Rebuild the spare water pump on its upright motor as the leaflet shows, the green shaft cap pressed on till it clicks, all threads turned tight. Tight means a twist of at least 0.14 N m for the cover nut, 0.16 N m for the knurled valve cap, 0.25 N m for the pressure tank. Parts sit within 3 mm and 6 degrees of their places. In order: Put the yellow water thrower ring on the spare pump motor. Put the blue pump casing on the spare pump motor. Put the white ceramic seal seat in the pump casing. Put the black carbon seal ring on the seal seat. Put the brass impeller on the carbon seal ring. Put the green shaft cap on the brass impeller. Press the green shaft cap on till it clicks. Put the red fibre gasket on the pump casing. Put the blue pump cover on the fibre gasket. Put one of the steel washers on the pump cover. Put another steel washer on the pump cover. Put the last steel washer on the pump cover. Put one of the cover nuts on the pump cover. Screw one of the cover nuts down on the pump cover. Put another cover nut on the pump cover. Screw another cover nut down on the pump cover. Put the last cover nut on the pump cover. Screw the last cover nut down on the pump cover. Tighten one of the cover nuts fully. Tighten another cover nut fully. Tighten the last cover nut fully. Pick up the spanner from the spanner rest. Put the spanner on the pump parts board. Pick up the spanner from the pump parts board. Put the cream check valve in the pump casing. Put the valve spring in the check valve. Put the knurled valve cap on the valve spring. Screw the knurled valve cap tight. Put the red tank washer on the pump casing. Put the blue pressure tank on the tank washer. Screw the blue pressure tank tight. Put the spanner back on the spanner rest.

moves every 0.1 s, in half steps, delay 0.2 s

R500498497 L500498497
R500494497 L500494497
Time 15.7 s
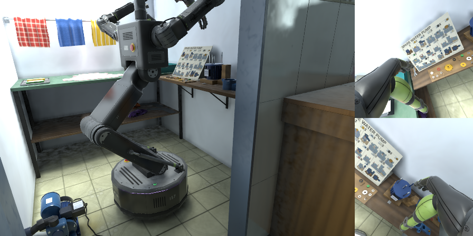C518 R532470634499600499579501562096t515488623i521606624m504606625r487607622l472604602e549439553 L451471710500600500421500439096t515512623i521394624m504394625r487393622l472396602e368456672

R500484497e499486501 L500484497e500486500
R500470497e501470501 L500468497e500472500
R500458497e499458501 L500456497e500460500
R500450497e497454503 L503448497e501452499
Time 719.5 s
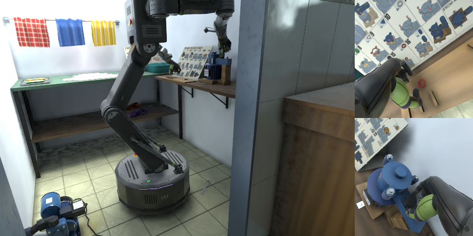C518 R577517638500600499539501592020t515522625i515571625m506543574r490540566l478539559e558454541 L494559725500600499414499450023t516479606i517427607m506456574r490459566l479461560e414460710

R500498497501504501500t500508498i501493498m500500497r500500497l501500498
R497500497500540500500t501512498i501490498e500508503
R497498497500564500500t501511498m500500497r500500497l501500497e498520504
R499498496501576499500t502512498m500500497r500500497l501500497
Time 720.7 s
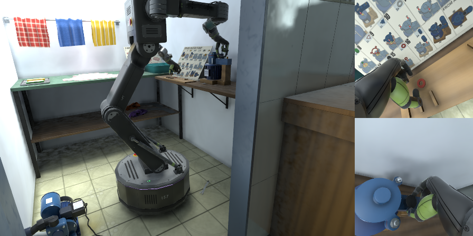C518 R577518637499600501600501491017t513523624i516568625m507543565r490540558l479540553e552460565 L494559725500600499414499450023t516479606i517427607m506456574r490459566l479461560e414460710

hold
hold
R499496499500504500500t504509498i501493498
R500496500500498500500t501503500i500498500
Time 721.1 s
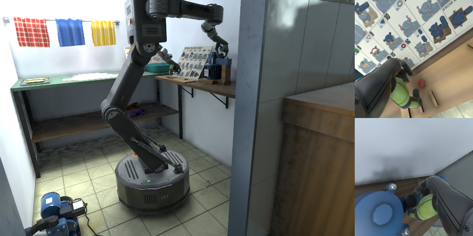C518 R576518637500600500596500471018t514524624i516568625m507544563r490541557l478541552e550460568 L494559725500600499414499450023t516479606i517427607m506456574r490459566l479461560e415460710

R501496499500458500500t500499500i500501500m500500501
R503496497500414500500t500496500i500503500
R502498496500392500500t500495500i500505500e533486411
R502500496500388500500t500495499i500506500m500499505r500500503l501498502
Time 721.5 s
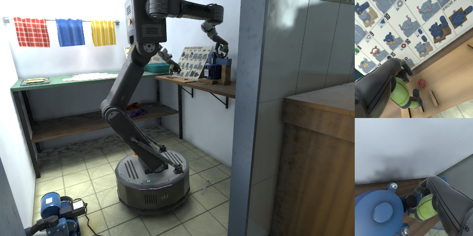C518 R577518638500600500600500491020t514522625i515570625m507544563r490541557l478541552e554460560 L494559726500600499414499450023t516479606i517427607m506456574r490459566l479461560e414460710

R500500497500388500500i500504500m500499507r500499503l500498505
R499500499499392501500t501507500i499496500m500500509r500499509l500498508e512486441
R499498499500406500500t501506500i499496500l500500506e508472466
R500496500501420501500i500496500
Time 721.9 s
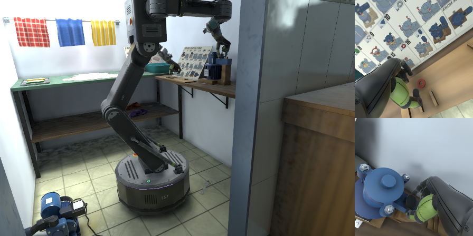C518 R577518638500600499575501566027t514517624i515575625m507543569r491540560l479539555e558457544 L494559725500600499414499450023t516479606i517427607m506456574r490459566l479461560e414460710

R500496500501428501500t501500500i500495500
R501496499501448501500t500504499i501496499r499500499
R500498497503476500500t500511498i501490498m500500498r500500497l500500498
R499498496503512500500t501518496i502485496m500500497l501500497
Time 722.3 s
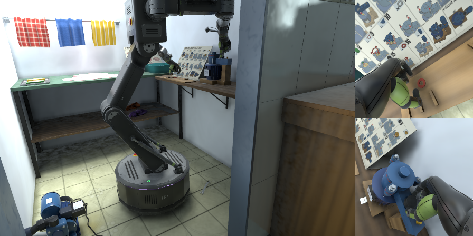C518 R577518638500600499527501596020t515521624i515570625m507544574r491540566l479539560e558457541 L494559725500600499414499450023t516479606i517427607m506456574r490459566l479461560e414460710

R499498496501546501500t501520495i502483495m500500497r500500497e500498500
R499498496500566500500t501520495i502483495m500500497r500500497l501501497
R497498497500576500500t502517496i502485496m500500497r500500497
R499496496501586499500t502514497i502487497m500500497r500500497l500500498
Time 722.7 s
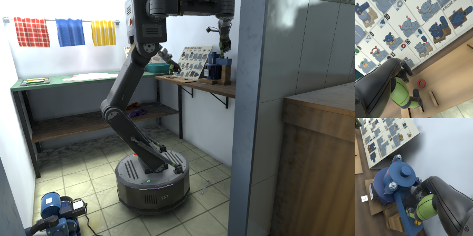C518 R577518638499600500542500591017t515524624i515568625m507544571r490540563l479539557e558456541 L494559725500600499414499450023t516479606i517427607m506456574r490459566l479461560e414460710

R499496496501594499500t502508499i501493499m500500497r500500497l500500498
R497496497501602499500t503511498i501491498m500500497l500500498
R499496499501610499500t503513497i501489497m500500497r500501497l500501498e477506588
R497496497500614500500t504516497i502487497m500500497l500501498
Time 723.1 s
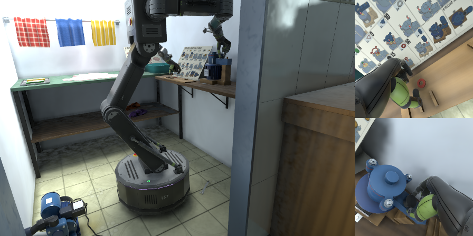C518 R577518637500600500588500548018t514524624i515568625m507544567r491540559l479540554e557457551 L494559725500600499414499450023t516479606i517427607m506456574r490459566l479461560e414460710

R496496498500602500500t504518496i502486496
R496496498500562500500t504520495i502484496m500501498r499501499l500501499
R499496499500524500500t506521495i502483495l500501499
Rt507519495r499501499
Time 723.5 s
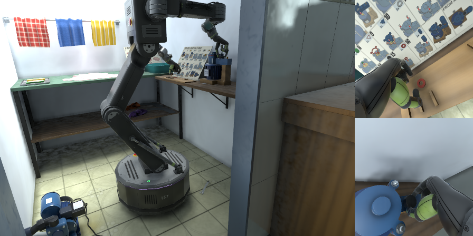C518 R577518637500600501597500475017t512524624i516568625m507544564r491541557l479541552e551460567 L494559725500600499414499450023t516479606i517427607m506456574r490459566l479461560e414460710

R499496499500500500500i502484495r500502499
R499496499t506513497i501490497r500501500
Rt501504499i500497499r500500501
Rt500499500i500501500
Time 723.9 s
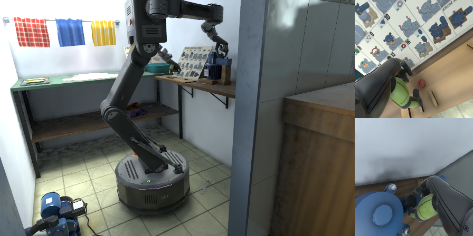C518 R577518637500600500596500471017t512524624i516568625m507545563r490542556l478542551e550460568 L494559725500600499414499450023t516479606i517427607m506456574r490459566l479461560e414460710

Rt500497500i500503500r500499500
Rt500495500i500505500m500500501r500499500l500500501
Rt503494500i500507500m500499505r500498503l501498503
Rt503496500i500505500m500498507r500499507l501497504
Rm500498508l500499503
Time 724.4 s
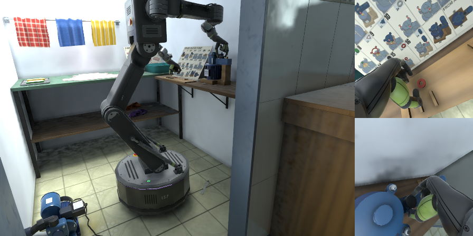C518 R577517638500600500596500471024t512520624i516572625m507545563r490541557l478542551e550460568 L494559725500600499414499450023t516479606i517427607m506456574r490459566l479461560e414460710

R500498497500490500500t501500500i499500500m499500506r500500504l500499502
R500498497500450500500m499501504r500500502l500500502e519486459
R502498496499410501500r500500502
R503498495499394501500m500500502r500500502l500500502
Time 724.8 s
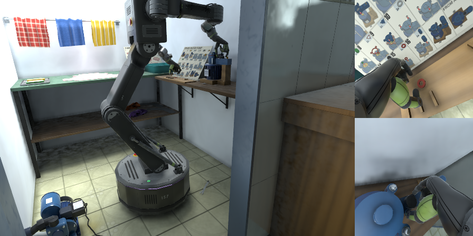C518 R577518638500600500599500486028t514517624i515576625m506543573r490540564l478539556e552459564 L494559725500600499414499450023t516479606i517427607m506456574r490459566l479461560e414460710

R502500496500390500500r500500502e525492414
R499500499500390500500l500500502
R497498500500394500500e510488440
R499498501501408501500
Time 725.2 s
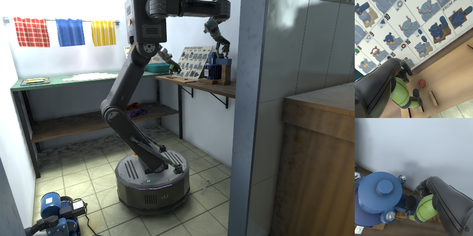C518 R577518638500600499585501552027t515517624i515576625m506543574r490540566l478539558e558456547 L494559725500600499414499450023t516479606i517427607m506456574r490459566l479461560e414460710

R500496500501420501500l501500501
R499498499501430501500t500505500i500496500
R501496499503454500500i500495500
hold
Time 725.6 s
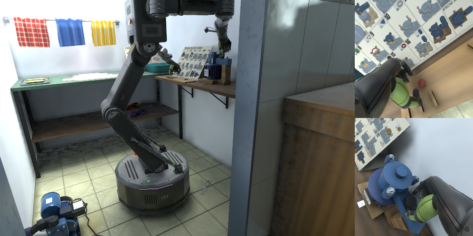C518 R577518638500600499536501593027t515517624i515576625m506543574r490540566l479539559e558457541 L494559725500600499414499450023t516479606i517427607m506456574r490459566l479461560e415460710

Rt500504500i500495500
Rt500499500i500495500
hold
Ri500495500
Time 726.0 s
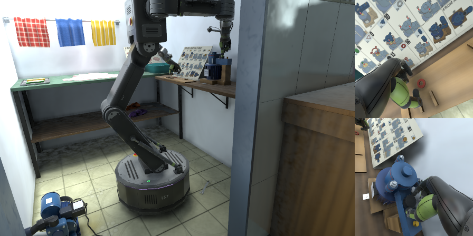C518 R578517638500600500523500597020t515522624i515570625m506543574r490540566l479539559e558458541 L494559725500600499414499450023t516479606i517427607m506456574r490459566l479461560e415460710

Rt501504499
Rt502516497i502486496m500500498r500500498l500500498
Rt502519496i503483495m500500497r500500497
Rm500500497l501500497
R497498497500512500500t501518496i502482495m500500497r500500497e500488500
R497498497500526500500t501520495i502480493m500500497r500500497l501501498
